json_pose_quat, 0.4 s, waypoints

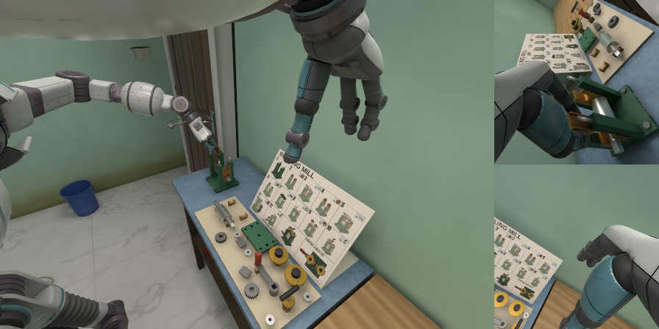R 579 -381 566, 0 0 -100, 100 0 0, 119, tips 21 -14 152, 30 130 154, 6 130 155. L 690 319 172, 43 -6 -90, -1 100 -7, 11, tips 23 -35 153, 24 -78 155, 9 -56 79. Camera 311 -566 721, 46 70 -56, 83 -55 -1
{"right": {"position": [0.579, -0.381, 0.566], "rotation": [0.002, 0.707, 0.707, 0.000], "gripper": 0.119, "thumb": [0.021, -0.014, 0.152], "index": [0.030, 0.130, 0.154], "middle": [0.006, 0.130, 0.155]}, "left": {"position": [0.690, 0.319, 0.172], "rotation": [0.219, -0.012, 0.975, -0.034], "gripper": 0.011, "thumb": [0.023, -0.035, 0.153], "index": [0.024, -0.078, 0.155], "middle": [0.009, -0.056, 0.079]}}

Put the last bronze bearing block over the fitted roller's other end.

{"left": {"position": [0.690, 0.318, 0.157], "rotation": [0.167, -0.013, 0.985, -0.032], "gripper": 0.000, "thumb": [0.026, -0.061, 0.144], "index": [0.028, -0.051, 0.145], "middle": [0.009, -0.055, 0.079]}}
